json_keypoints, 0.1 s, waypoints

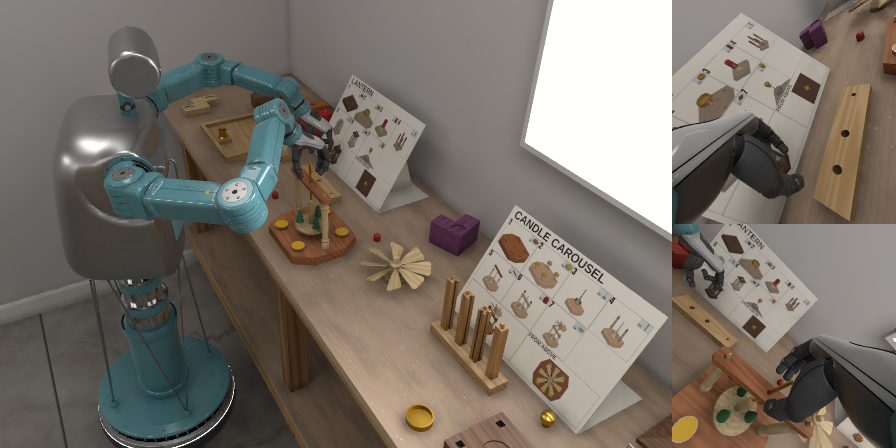R 513 -123 224, 0 0 -100, 96 27 0, 40, tips 15 19 125, 24 74 125, 7 74 125. L 609 227 85, 0 0 -100, -94 34 0, 23, tips 15 -20 124, 15 -74 125, 6 -43 74. Base. Camera 270 -1520 1084, 18 79 -59, 98 -22 0
{"right": {"points": [513.5, -123.2, 343.5, 484.2, -131.4, 223.7, 541.7, -115.5, 223.4], "thumb": [14.9, 19.4, 124.5], "index": [23.9, 74.1, 125.3], "middle": [6.8, 74.0, 125.1]}, "left": {"points": [608.6, 227.6, 205.2, 588.3, 234.8, 85.2, 628.8, 220.2, 85.2], "thumb": [15.4, -20.3, 124.4], "index": [15.3, -73.6, 125.4], "middle": [6.3, -43.2, 74.3]}, "base": [0.0, 0.0, 0.000]}

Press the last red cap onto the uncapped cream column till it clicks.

{"right": {"points": [513.5, -122.8, 393.5, 484.2, -131.1, 273.7, 541.7, -115.7, 273.4], "thumb": [15.1, 19.2, 124.6], "index": [23.9, 73.4, 125.3], "middle": [6.8, 73.7, 125.0]}, "left": {"points": [608.9, 227.7, 205.4, 588.6, 234.9, 85.4, 629.0, 220.3, 85.4], "thumb": [14.9, -20.9, 124.1], "index": [15.4, -73.5, 125.2], "middle": [6.3, -43.6, 74.0]}, "base": [0.2, -0.6, 0.000]}
